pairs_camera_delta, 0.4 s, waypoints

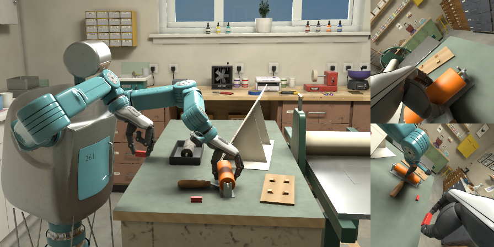R -129 81 1194, 1 97 23, 94 7 -34, 18, tips 16 23 124, 15 66 126, 7 45 62. L 137 173 1327, 1 97 23, -100 1 2, 41, tips 15 -15 124, 21 -71 125, 4 -71 125. Base. Camera 511, -1 -97 -23

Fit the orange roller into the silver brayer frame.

R: position x=-1 y=+0 z=+0 grip=-15 thumb thumb_x=+0 thumb_y=+12 thumb_z=-3 index index_x=+2 index_y=-14 index_z=-4 middle middle_x=+0 middle_y=+0 middle_z=+0 | L: position x=+0 y=+2 z=+0 rotation rx=-0.1 ry=+0.0 rz=+0.0 grip=-14 thumb thumb_x=+1 thumb_y=-6 thumb_z=-1 index index_x=+0 index_y=+5 index_z=-1 middle middle_x=+0 middle_y=+2 middle_z=+0
